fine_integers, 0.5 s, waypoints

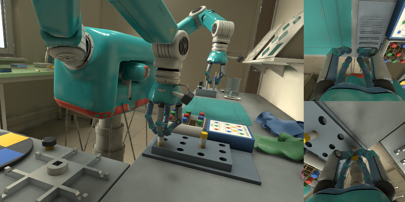R 343 -224 71, 0 0 -100, -99 -14 0, 13, tips 0 -12 123, 12 0 123, 0 15 123, -14 0 123. L 395 192 177, -2 -1 -100, 81 -59 -1, 21, tips 0 17 123, 17 0 123, 0 -17 123, -17 0 123. Base. Camera 508 -655 250, -42 88 -22, 89 44 8
34261,-22447,7106,23678,-20639,98,1309,0,-1166,12265,1225,0,12290,0,1483,12283,-1371,0,12293,39482,19248,17723,-27960,-14288,339,2077,0,1695,12315,1748,0,12296,0,-1722,12329,-1730,0,12282,0,0,0

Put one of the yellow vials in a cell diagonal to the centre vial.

34377,-22167,13266,23685,-20640,102,14,0,60,11590,-620,0,11128,0,-385,11209,585,0,11131,39462,19253,17736,-27961,-14290,339,2101,0,1713,12337,1759,0,12293,0,-1740,12331,-1680,0,12322,18,0,0
